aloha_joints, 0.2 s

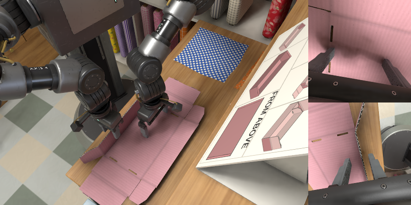R joints 112 26 -123 126 -60 1 79, 433 -194 72, 5 1 -100, -96 -29 -5, 40. L joints 103 -12 -122 88 -57 13 -153, 473 -45 15, 1 0 -100, 28 -96 0, 110. Torso joints 627. Base. Camera 908 -316 887, -48 30 -83, 63 78 -8
[1.791, -0.205, -2.122, 1.533, -0.986, 0.229, -2.678, 1.00, 1.962, 0.454, -2.149, 2.203, -1.040, 0.014, 1.372, 0.37, 0.627, 0.000, 0.000, 0.000]

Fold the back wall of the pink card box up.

[1.766, -0.211, -2.136, 1.518, -0.975, 0.220, -2.684, 1.00, 1.991, 0.457, -2.138, 2.187, -1.046, 0.067, 1.360, 0.46, 0.627, 0.000, 0.000, 0.000]
